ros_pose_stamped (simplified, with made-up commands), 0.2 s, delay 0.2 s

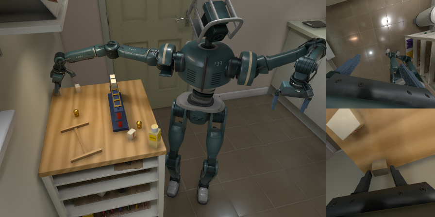R 147 -874 1025, 8 -29 -96, 96 28 0, 53. L 309 382 1209, 0 0 -100, 0 -100 0, 110. Base. Camera 1250 3 1845, -78 -15 -61, -20 98 2
right_pose: {position: {x: 0.1467, y: -0.8739, z: 1.0253}, orientation: {x: 0.593, y: 0.791, z: -0.092, w: 0.119}}
right_gripper: {position: 0.0528}
left_pose: {position: {x: 0.3086, y: 0.3820, z: 1.2091}, orientation: {x: 1.000, y: 0.000, z: 0.000, w: 0.000}}
left_gripper: {position: 0.1100}
base: {forward: 0.0000, left: 0.0000, turn_left: 0.000}

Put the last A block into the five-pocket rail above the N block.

right_pose: {position: {x: 0.1469, y: -0.8740, z: 1.0122}, orientation: {x: 0.593, y: 0.791, z: -0.092, w: 0.119}}
left_pose: {position: {x: 0.3085, y: 0.3821, z: 1.2091}, orientation: {x: 1.000, y: 0.000, z: 0.000, w: 0.000}}
base: {forward: 0.0000, left: -0.0001, turn_left: 0.000}
